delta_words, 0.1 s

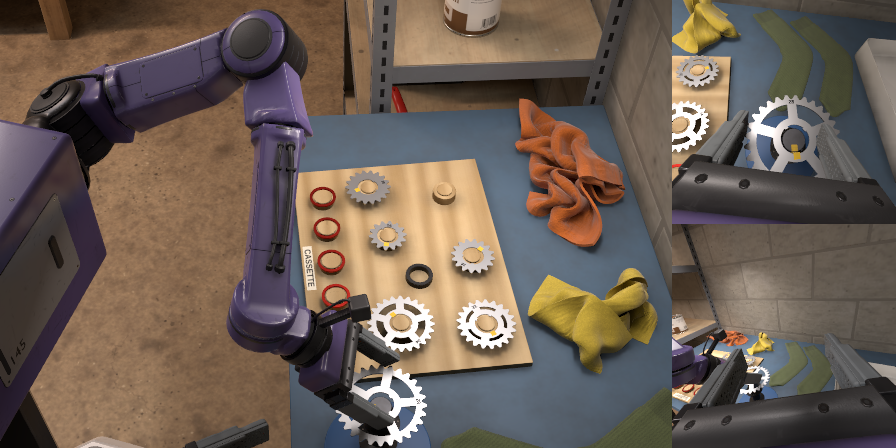R -59 855 401, 89 7 45, 46 -9 -88, 94. L 59 1056 614, 71 69 -9, -13 0 -99, 83. Base. Camera 1210, 0 76 65, 100 0 0

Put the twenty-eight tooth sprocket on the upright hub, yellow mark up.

R right 0 L down 7 tipaway 0 close 10 B500500500
